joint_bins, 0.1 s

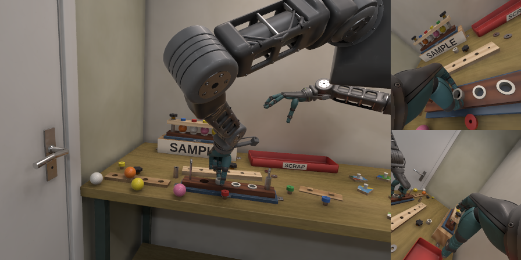R joints -44 31 25 139 83 -44 -47, 355 -263 1097, 38 32 -87, 67 55 50, 96, tips 15 -12 123, 21 106 124, 4 106 125, -13 107 122. L joints 46 61 -98 121 12 -37 54, 354 151 906, -1 0 -100, -77 64 1, 18, tips 15 -23 124, 15 -68 125, 7 -45 63, -10 -43 56. Torso joints 527. Base. Camera -126 874 1263, 63 -75 -22, -76 -65 6

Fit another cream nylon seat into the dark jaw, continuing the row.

128 128 128 128 128 128 128 255 128 128 128 128 128 128 128 128 128 128 128 128 128 128 128 128 128 128 128 71 128 129 128 128 127 128 128 129 131 128 128 130 128 128 128 128
